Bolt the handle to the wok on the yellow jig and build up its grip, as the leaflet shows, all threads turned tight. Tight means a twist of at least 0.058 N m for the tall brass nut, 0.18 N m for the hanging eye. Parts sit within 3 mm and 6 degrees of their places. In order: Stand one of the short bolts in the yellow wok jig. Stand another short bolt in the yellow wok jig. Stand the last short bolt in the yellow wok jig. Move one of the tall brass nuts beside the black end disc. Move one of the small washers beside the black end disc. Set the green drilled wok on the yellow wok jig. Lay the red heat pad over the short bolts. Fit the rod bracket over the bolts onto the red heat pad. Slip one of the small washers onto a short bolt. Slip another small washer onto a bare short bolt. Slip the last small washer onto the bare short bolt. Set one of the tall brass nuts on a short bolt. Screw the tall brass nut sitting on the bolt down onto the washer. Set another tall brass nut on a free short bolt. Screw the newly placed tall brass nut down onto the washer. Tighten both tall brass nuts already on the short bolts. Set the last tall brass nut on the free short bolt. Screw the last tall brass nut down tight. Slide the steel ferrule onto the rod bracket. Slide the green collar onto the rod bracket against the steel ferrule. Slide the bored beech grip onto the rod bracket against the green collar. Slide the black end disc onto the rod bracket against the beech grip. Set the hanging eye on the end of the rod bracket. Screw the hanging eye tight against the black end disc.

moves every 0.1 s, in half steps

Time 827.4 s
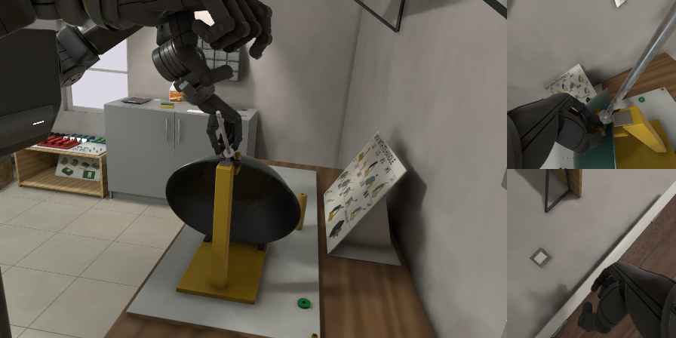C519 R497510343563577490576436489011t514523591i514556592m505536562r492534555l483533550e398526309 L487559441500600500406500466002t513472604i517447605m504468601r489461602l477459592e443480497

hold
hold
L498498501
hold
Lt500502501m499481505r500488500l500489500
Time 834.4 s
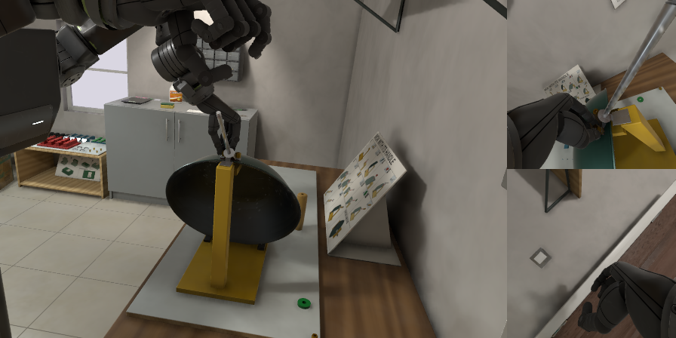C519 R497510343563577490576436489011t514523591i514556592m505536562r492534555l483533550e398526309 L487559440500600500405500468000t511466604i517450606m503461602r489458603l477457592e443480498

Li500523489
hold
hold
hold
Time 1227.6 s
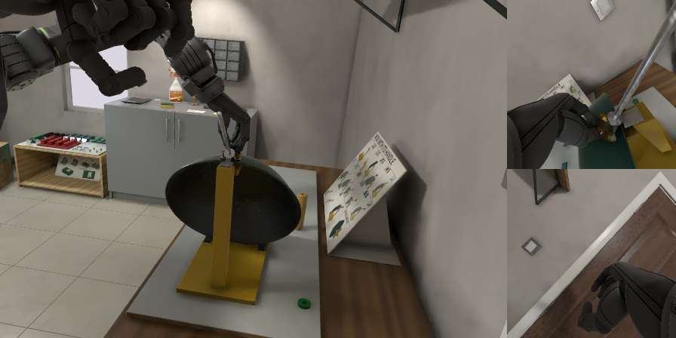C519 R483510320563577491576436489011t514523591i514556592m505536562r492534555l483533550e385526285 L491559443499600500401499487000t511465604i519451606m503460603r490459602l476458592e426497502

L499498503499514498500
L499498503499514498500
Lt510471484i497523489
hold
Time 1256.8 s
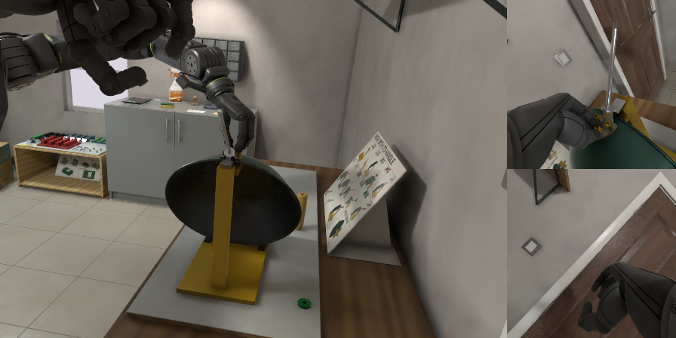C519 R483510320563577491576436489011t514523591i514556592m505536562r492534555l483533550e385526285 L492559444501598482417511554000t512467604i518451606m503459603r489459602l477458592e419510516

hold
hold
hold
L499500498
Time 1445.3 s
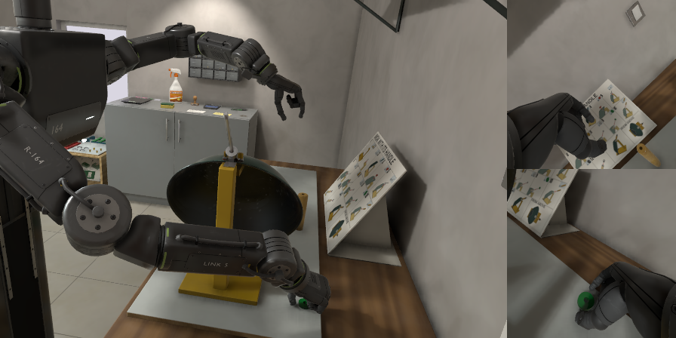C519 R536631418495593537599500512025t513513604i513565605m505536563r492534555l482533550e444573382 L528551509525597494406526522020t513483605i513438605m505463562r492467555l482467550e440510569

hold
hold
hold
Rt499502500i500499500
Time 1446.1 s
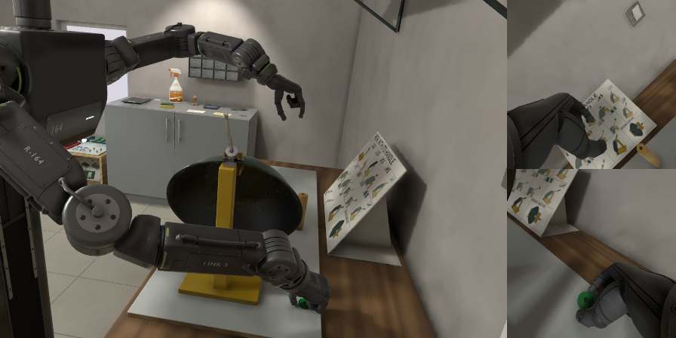C519 R536631418495593537599500512020t513516605i513561605m505536563r492534555l482533550e444573382 L528551509525597494406526522020t513483605i513438605m505463562r492467555l482467550e440510569

Ri500495500
Rt499505500i500495500
Rt499506500i500494500
Ri500495500
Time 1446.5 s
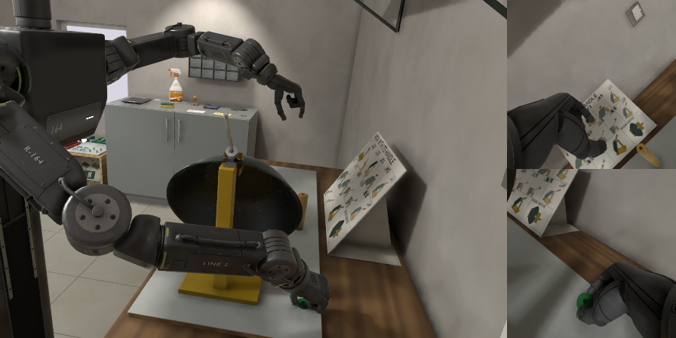C519 R536631418495593537599500512015t513518605i513556606m505536563r492534555l482533550e444573382 L528551509525597494406526522020t513483605i513438605m505463562r492467555l482467550e440510569

Rt499507500i500494500
Rt499506499i500496499m500500499
Rt500509498i501493498m500500497r500500498l501500498
hold
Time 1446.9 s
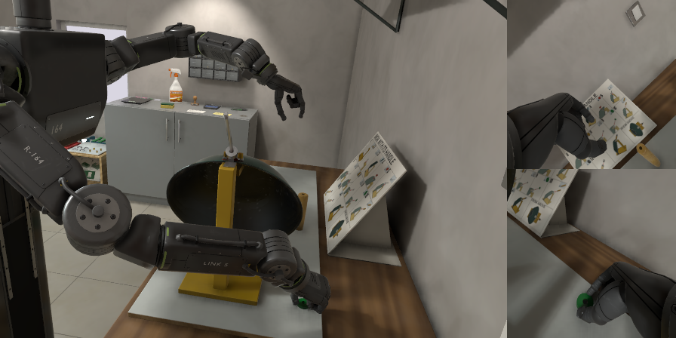C519 R536631418495593537599500512013t514520605i513554606m505537561r492534554l482533549e444573382 L528551509525597494406526522020t513483605i513438605m505463562r492467555l482467550e440510569

Rt500512498i502490498m500500497r500500497
R497500499t499511498i501491498m500500497l500500498
hold
Rm500500497r500500498l500500498
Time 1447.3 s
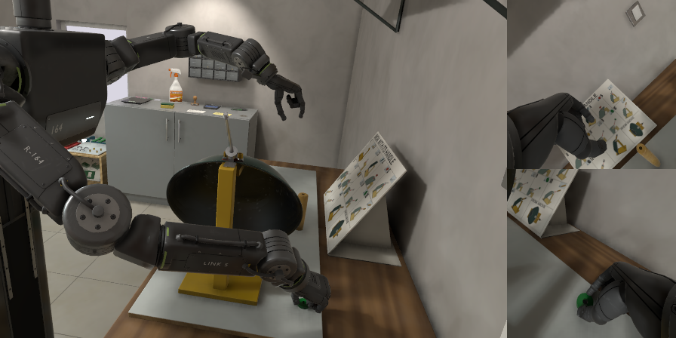C519 R536631418495593537599500512012t513521605i513554606m505537558r492534552l482533547e444573382 L528551509525597494406526522020t513483605i513438605m505463562r492467555l482467550e440510569

hold
hold
R497490499
R497480499m500501499r500501499l500501499
R497472499
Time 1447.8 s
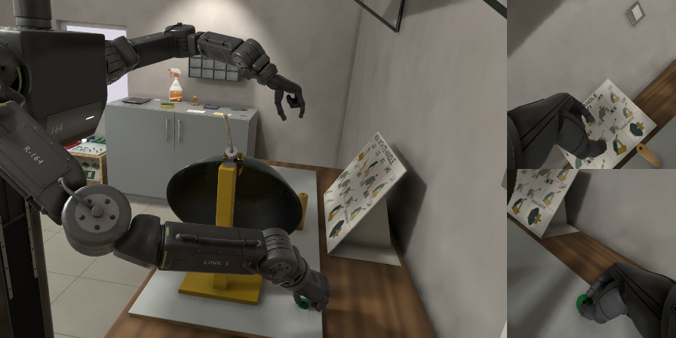C519 R536630418495593537599500512006t513525604i513550605m505537556r492534550l482534545e444573381 L528551509525597494406526522020t513483605i513438605m505463562r492467555l482467550e440510569

R497472499
R496478498t501504499i501497499r500501500
Rm500499501l500500501
hold
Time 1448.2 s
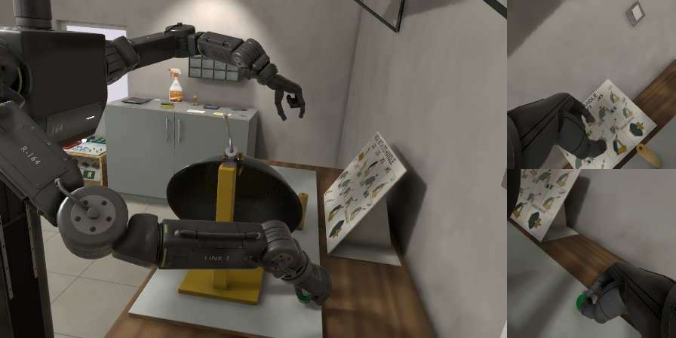C519 R536626418495593537599500512005t513526604i514550605m505537555r492535550l482534545e443573379 L528551509525597494406526522020t513483605i513438605m505463562r492467555l482467550e440510569

Ri500496499r500500501
hold
hold
hold
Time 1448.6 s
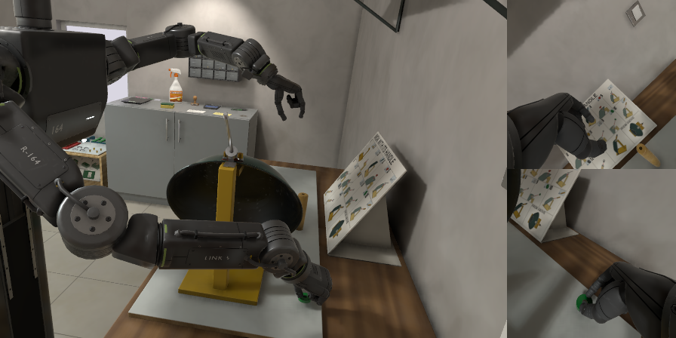C519 R536626418495593537599500512005t513526604i513550605m505537556r492535551l482534546e443573379 L528551509525597494406526522020t513483605i513438605m505463562r492467555l482467550e440510569

hold
hold
R497506499
R497514499
R497520499
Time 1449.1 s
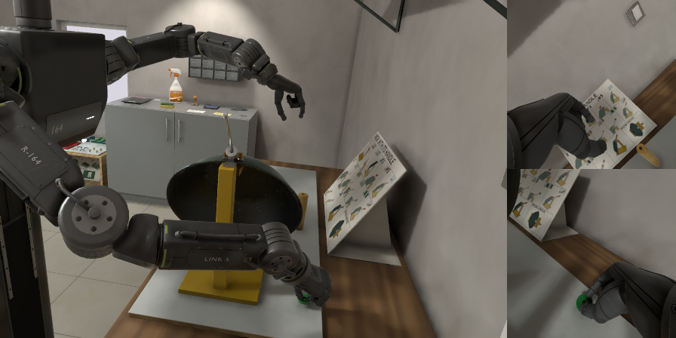C519 R536628418495593537599500512005t513526604i513550605m505537556r492535551l482534546e444573380 L528551509525597494406526522020t513483605i513438605m505463562r492467555l482467550e440510569

R496522498
hold
hold
R497500499
hold
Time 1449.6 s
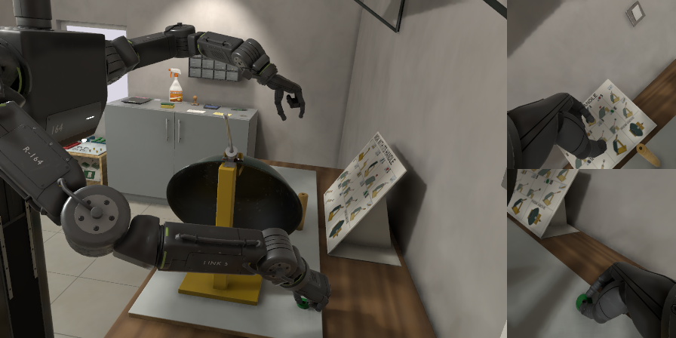C519 R536630418495593537599500512005t513526604i513550605m505537556r492535551l482534546e444573381 L528551509525597494406526522020t513483605i513438605m505463562r492467555l482467550e440510569

hold
Rt500503499m500500501
Rt500499500i500501500m500500502r500500501l500500501
Rt500492500i500510500m500501503r500499503
Rt499487500i499516500m500501504r500499504l501498503
Rt499486500i499515500r500499504
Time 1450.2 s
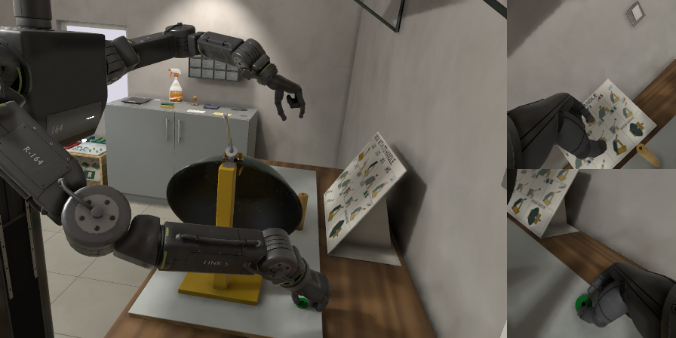C519 R536630418495593537599500512019t513518604i513561605m505537560r492534554l482533548e444573381 L528551509525597494406526522020t513483605i513438605m505463562r492467555l482467550e440510569

Rt499489500r500500502
Rt500496500m500499502l500500501
Rl500500501
Rt500501500
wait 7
R496492501502500499500
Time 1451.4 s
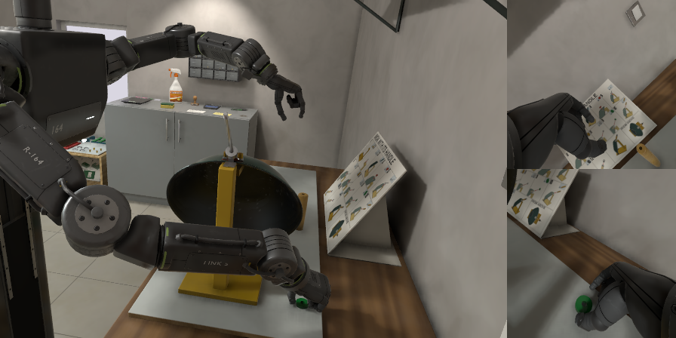C519 R536630418495593537599500512027t512512604i512567605m505536562r492534555l482532550e444573381 L528551509525597494406526522020t513483605i513438605m505463562r492467555l482467550e440510569

R492486503503500498500e497496488
R487486506506502498500
R487490506506502498500
R489494505
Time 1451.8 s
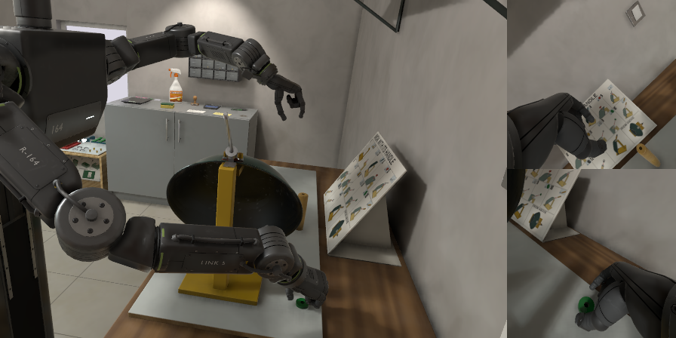C519 R535629419497592540599499511027t512512604i512567605m505536562r492534555l482532550e442573379 L528551509525597494406526522020t513483605i513438605m505463562r492467555l482467550e440510569

hold
R496496501502500499500
R497498499
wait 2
Ri500501500
Rt500495501i500507501
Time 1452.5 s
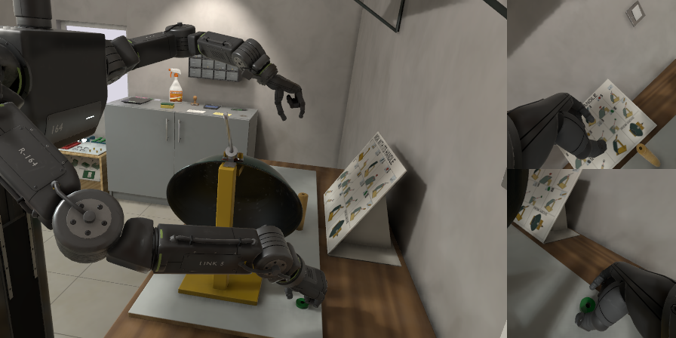C519 R534628419497591541599498511027t512512604i512567605m505536562r492534555l482532550e442574378 L528551509525597494406526522020t513483605i513438605m505463562r492467555l482467550e440510569

Rt500487501i500515501
Rt500481500i500519499
Rt501483498i501515497
hold
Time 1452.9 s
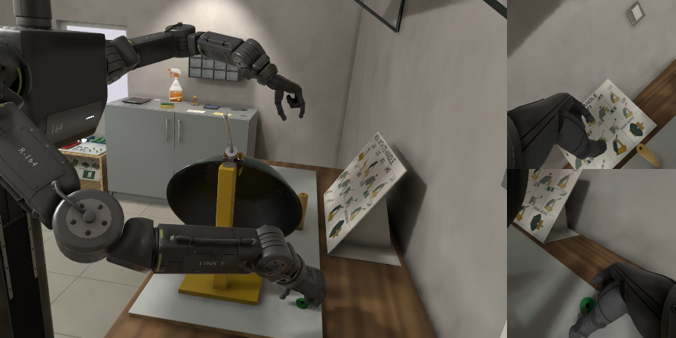C519 R534628419497591541599498511055t512494605i512586605m505536562r492534555l482532550e442574378 L528551509525597494406526522020t513483605i513438605m505463562r492467555l482467550e440510569

hold
Ri500503499
Rt500499500
hold
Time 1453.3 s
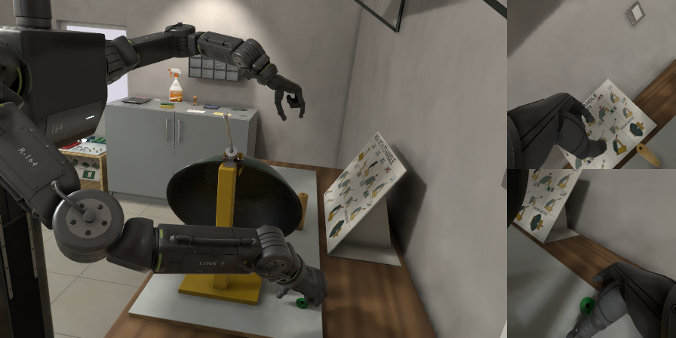C519 R534628419497591541599498511060t513490603i513587604m505536562r492534555l482532550e442574378 L528551509525597494406526522020t513483605i513438605m505463562r492467555l482467550e440510569

hold
hold
Rt500506501i500494501
Rt500510499i500489496
Rt500512495i500488493
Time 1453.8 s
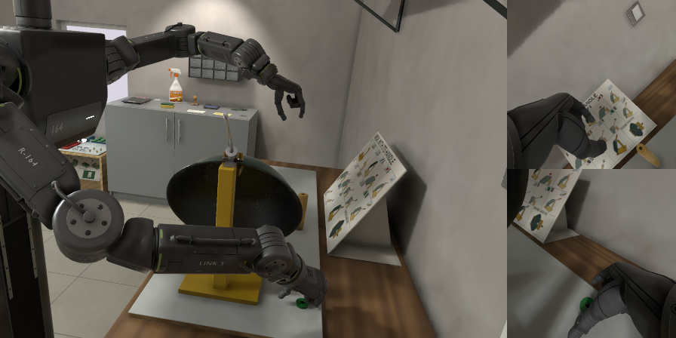C519 R534628419497591541599498511050t512495603i513578605m505536562r492534555l482532550e442574378 L528551509525597494406526522020t513483605i513438605m505463562r492467555l482467550e440510569

Rt500510494i500490489
Ri500491489
Ri500492493
Rt499496491i500497496
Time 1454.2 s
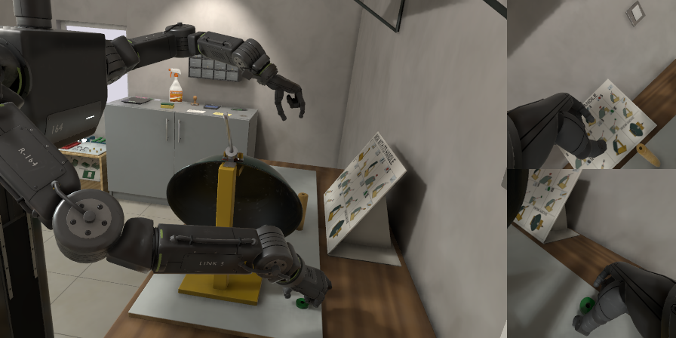C519 R534628419497591541599498511032t514507605i513568593m505536562r492534555l482532550e442574378 L528551509525597494406526522020t513483605i513438605m505463562r492467555l482467550e440510569

Rt499500488i500498499
Rt500508491
Rt500501500i501497499
Rt500502502i501495499m500500498r500500498l500501499
